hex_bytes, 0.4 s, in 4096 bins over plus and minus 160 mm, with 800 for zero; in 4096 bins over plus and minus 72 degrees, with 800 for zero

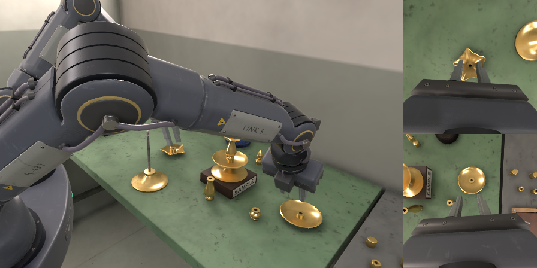R 222 386 528, 31 87 39, 78 0 -62, 34. L -83 463 914, 29 93 -24, -65 0 -76, 31. Base. Camera 510, 2 43 90, 100 -4 0

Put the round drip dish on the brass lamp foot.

96286ABE282C7A17B9AFC7FD7FC801800800800B83800800800
